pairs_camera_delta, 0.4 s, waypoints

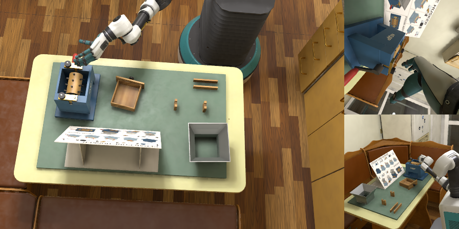R -405 -272 1767, -96 7 26, -3 94 -35, 96, tips 15 -11 123, 21 103 125, 4 105 126, -13 100 123, -29 94 107. Base. Camera 1817, 8 -34 -94

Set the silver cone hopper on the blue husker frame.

position x=+9 y=+7 z=+0 rotation rx=-1.1 ry=+0.7 rz=-0.9 grip=-11 thumb thumb_x=+0 thumb_y=+10 thumb_z=+1 index index_x=+0 index_y=-10 index_z=+0 middle middle_x=+0 middle_y=-11 middle_z=+0 ring ring_x=+0 ring_y=-5 ring_z=-1 little little_x=+1 little_y=-3 little_z=+1 | base forward=+0 left=+0 turn_left=+0.0
